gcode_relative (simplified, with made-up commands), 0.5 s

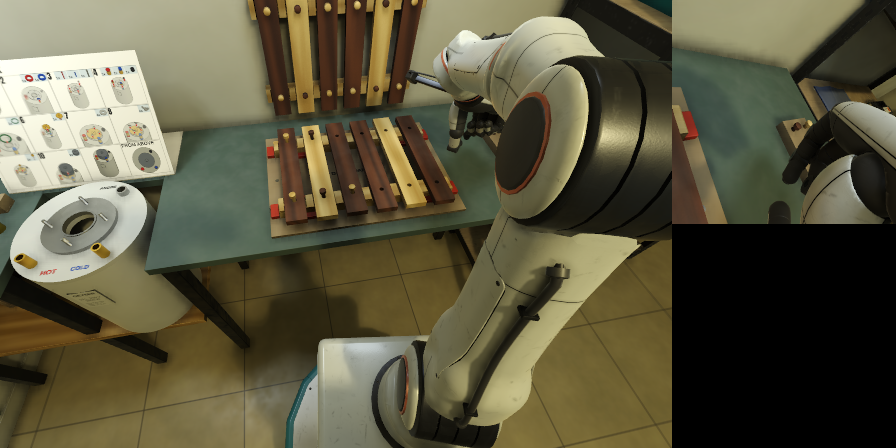R 627 -199 87, -6 -12 -99, 69 -72 4, 10, tips 25 44 155, 25 90 156, 9 62 105, -14 57 94, -31 55 85. Camera 14 154 603, 58 -2 -81, -3 -100 0

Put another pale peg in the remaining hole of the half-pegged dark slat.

G91 G1 X49.2 Y-111.0 Z-7.6 A0.0 B0.0 C0.0 S10.3
